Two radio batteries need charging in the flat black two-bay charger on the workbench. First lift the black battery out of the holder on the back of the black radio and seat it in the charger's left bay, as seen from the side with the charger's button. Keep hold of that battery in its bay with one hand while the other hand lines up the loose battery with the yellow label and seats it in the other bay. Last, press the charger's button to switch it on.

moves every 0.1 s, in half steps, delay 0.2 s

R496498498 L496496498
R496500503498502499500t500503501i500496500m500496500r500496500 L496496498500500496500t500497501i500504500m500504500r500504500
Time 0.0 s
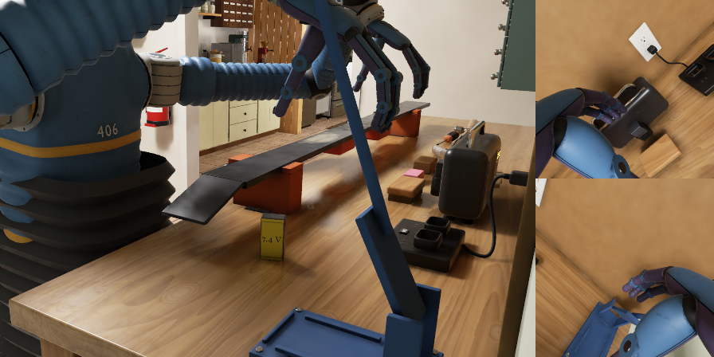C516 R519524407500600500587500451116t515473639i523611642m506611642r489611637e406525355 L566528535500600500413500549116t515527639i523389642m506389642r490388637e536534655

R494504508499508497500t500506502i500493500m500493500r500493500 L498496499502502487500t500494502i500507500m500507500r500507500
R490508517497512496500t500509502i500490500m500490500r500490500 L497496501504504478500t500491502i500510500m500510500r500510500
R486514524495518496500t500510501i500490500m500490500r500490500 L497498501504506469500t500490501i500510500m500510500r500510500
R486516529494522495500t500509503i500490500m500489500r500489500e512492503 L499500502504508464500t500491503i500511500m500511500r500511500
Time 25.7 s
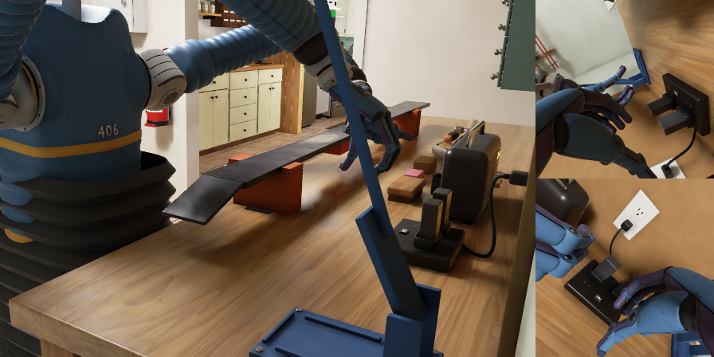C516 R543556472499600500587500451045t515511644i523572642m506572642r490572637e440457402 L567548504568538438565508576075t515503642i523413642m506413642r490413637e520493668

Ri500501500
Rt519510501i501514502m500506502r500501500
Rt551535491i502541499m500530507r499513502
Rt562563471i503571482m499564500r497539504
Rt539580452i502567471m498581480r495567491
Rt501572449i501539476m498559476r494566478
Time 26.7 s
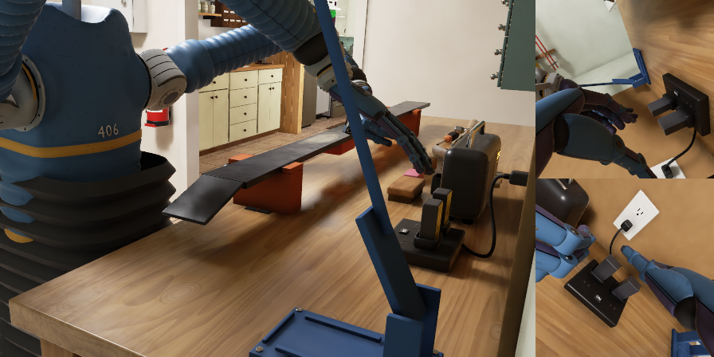C516 R543556472500600500587500451030t572615585i527656616m505665625r482657618e440457402 L567548504568538438565508576075t515503642i523413642m506413642r490413637e520493668

Rt485484518i503469524m501376496r506401511
Rt473480517i502468522m501384442r508378459
Rt474485510i501478513m500437426r507415427
Rt483492503i500488505r503474439
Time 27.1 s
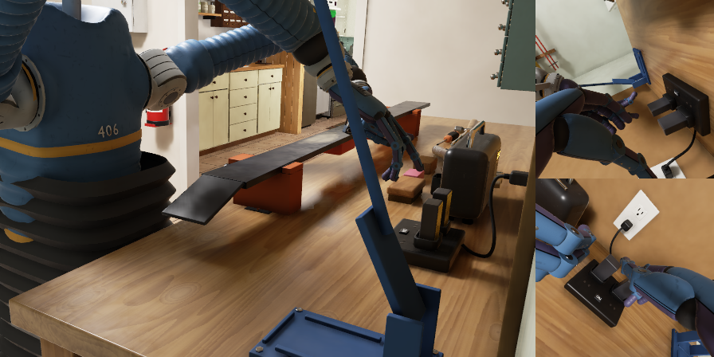C516 R543556472499600500587500451000t559604601i530636633m506562637r487581640e440457402 L567548504568538438565508576075t515503642i523413642m506413642r490413637e520493668

Rt494495501
Rt497497501m500501492r500501492
R496500498m500502494r500502494
R499516497t498499499
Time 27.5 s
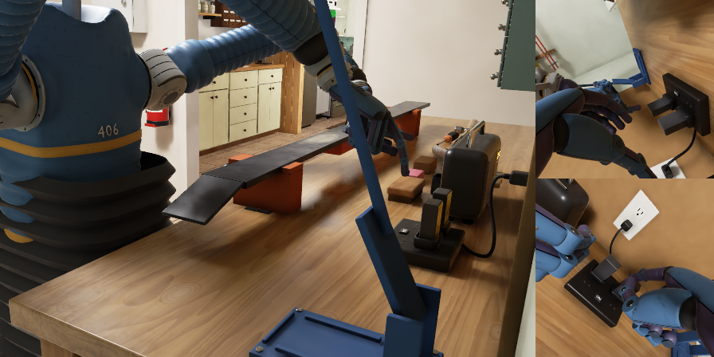C516 R543556472500600500587500451000t537591607i530618642m505529573r492527567e440457402 L567548504568538438565508576075t515503642i523413642m506413642r490413637e520493668

R502538496
R506566496e536536504
R509582495501500498500e542544505
R506582496e540546504
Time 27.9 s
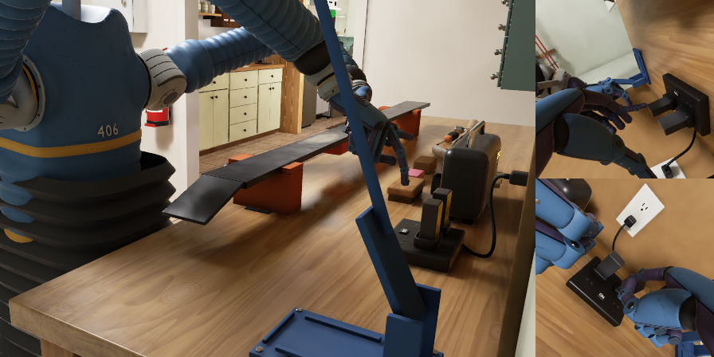C516 R544562472499600500587500451000t535590607i530618641m505531568r492528561e442460401 L567548504569538438565508576075t515503642i523413642m506413642r490413637e520493668

R504570497e535544501
R501552498e528534502
R498534499
R496514498
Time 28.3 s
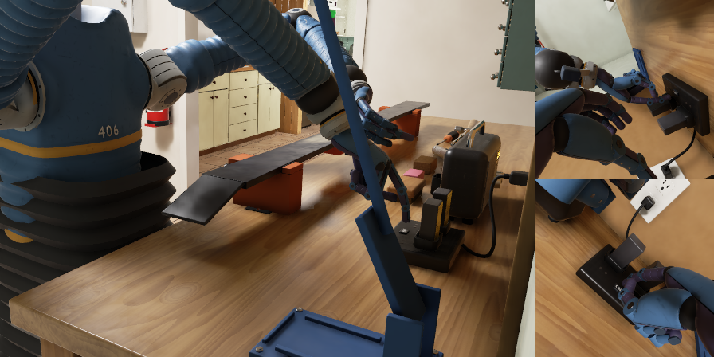C516 R545579471500600500587500451000t535590607i530618641m505531568r492528561e449468401 L567549504568538438565508576075t515503642i523413642m506413642r490413637e520493668

hold
Ri500499501
hold
Ri499499501
R497492501
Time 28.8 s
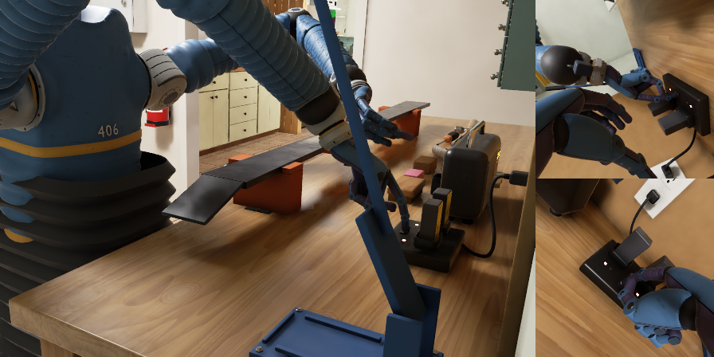C516 R545582471500600500587500451000t535590607i530619642m505531568r492528561e450470401 L567548504568538438565508576075t515503642i523413642m506413642r490413637e520493668

R497476501
R496456500
R489432499e480470504
R477418498e467458500
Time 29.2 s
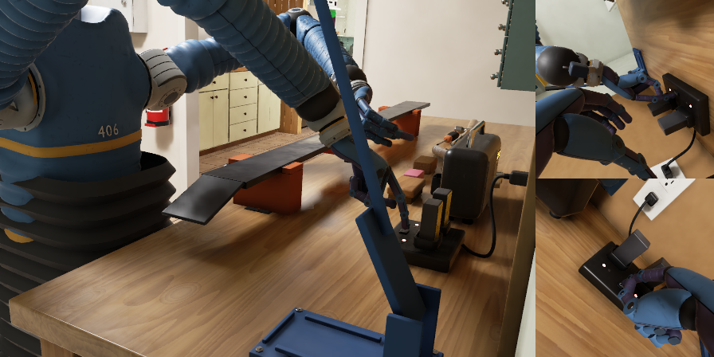C516 R546579471500600500587500451000t535590607i529618642m505531568r492528561e450470401 L567548504568538438565508576075t515503642i523413642m506413642r490413637e520493668

R459416498e457456493
R444422496e451460487
R440430496e451464487
R446440496
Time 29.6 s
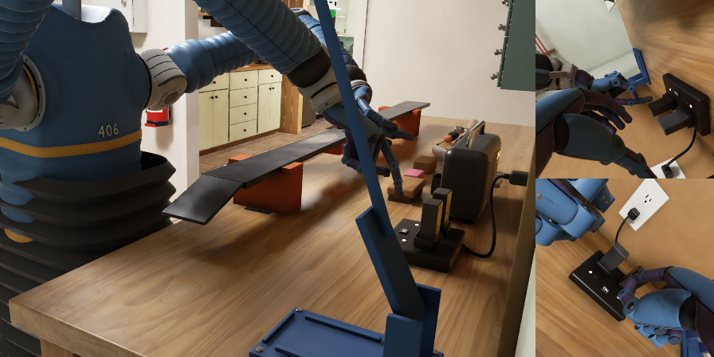C516 R540563471501600500587500451000t535590607i529618642m505531568r492528561e442461400 L567548504568538438565508576075t515503642i523413642m506413642r490413637e520493668

R459454498
R472472498
R487486498
hold
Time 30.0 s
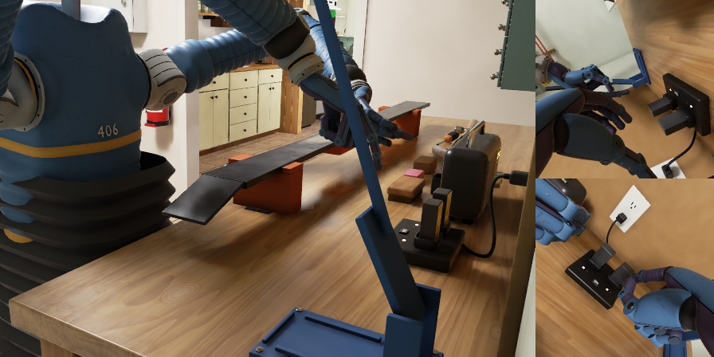C516 R530553471501600500587500451000t535590607i529618642m505531568r492528561e431454397 L567548504568538438565508576075t515503642i523413642m506413642r490413637e520493668

hold
hold
hold
R496496498
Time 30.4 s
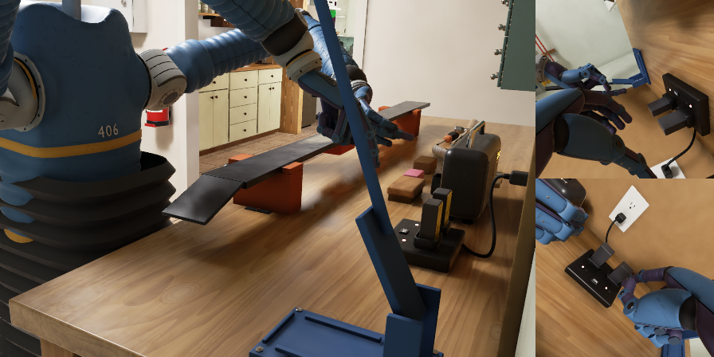C516 R529552471500600500587500451000t535590607i529618642m505531568r492528561e430453396 L567548504568538438565508576075t515503642i523413642m506413642r490413637e520493668

hold
hold
hold
hold
